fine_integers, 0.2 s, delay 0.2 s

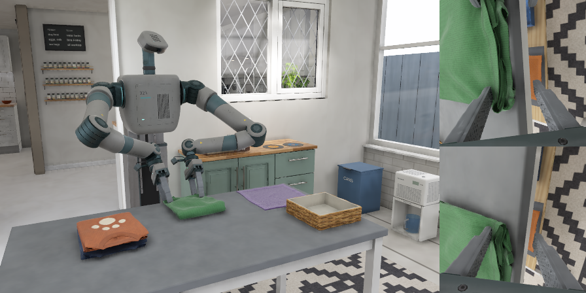R 472 -66 -4, 63 8 -77, -78 11 -62, 68. L 477 74 -3, 62 -10 -77, -78 -3 -63, 67. Base. Camera 1855 -527 517, -87 45 -19, 46 89 -1
47224,-6609,-351,-17175,18630,-5281,6750,47709,7433,-294,-18605,18699,-7633,6689,0,0,0

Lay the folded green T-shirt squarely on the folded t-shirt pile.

46359,-6613,-145,-17257,18719,-5194,6048,46814,7545,-69,-18625,18750,-7520,5981,-28,-1,1
